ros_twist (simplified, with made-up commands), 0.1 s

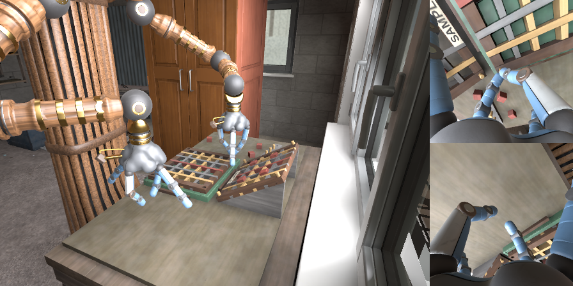R 430 -342 89, -1 0 -100, 12 99 0, 30, tips 0 -24 179, 146 0 157, 0 25 179, -146 0 158. L 583 80 82, 1 0 -100, -97 -25 -1, 0, tips 0 8 179, 136 0 165, 0 -6 178, -135 0 167. Base. Camera 845 -893 531, -31 87 -38, 94 33 -1

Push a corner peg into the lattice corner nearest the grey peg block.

right_twist: {linear: {x: -0.004, y: 0.002, z: 0.003}, angular: {x: 0.00, y: 0.00, z: 0.00}}
right_gripper: {position: 0.030}
right_thumb: {thumb_x: 0.000, thumb_y: 0.000, thumb_z: 0.000}
right_index: {index_x: 0.000, index_y: 0.000, index_z: 0.000}
right_middle: {middle_x: 0.000, middle_y: 0.000, middle_z: 0.000}
right_ring: {ring_x: 0.000, ring_y: 0.000, ring_z: 0.000}
left_twist: {linear: {x: -0.001, y: 0.001, z: -0.023}, angular: {x: 0.00, y: 0.00, z: 0.00}}
left_gripper: {position: 0.000}
left_thumb: {thumb_x: 0.000, thumb_y: -0.010, thumb_z: -0.001}
left_index: {index_x: 0.000, index_y: 0.000, index_z: 0.000}
left_middle: {middle_x: 0.000, middle_y: 0.011, middle_z: -0.002}
left_ring: {ring_x: 0.000, ring_y: 0.000, ring_z: 0.000}
cmd_vel: {linear: {x: 0.000, y: 0.000}, angular: {z: 0.00}}
